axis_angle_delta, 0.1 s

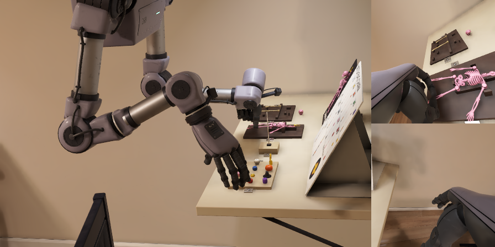R 326 -305 162, -8 23 -97, 84 -50 -19, 96, tips 15 -12 123, 26 105 124, 5 106 125, -16 106 122, -40 102 103. L 285 362 28, -1 0 -100, 37 -93 0, 0, tips 16 -37 108, 21 -52 110, 5 -45 63, -12 -43 56, -28 -40 51. Base. Camera 628 -1578 724, -28 91 -32, 96 26 -11

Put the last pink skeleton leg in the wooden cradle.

right thumb: 0.0 0.0 0.0; index: 0.0 0.0 0.0; ring: 0.0 0.0 0.0
left position: 0.0 0.0 -0.1; thumb: 0.1 -0.6 -0.3; index: 0.0 0.5 -0.3; middle: 0.0 0.0 0.0; ring: 0.0 0.0 0.0; little: 0.0 0.0 0.0
base: 0.0 0.0 0.0
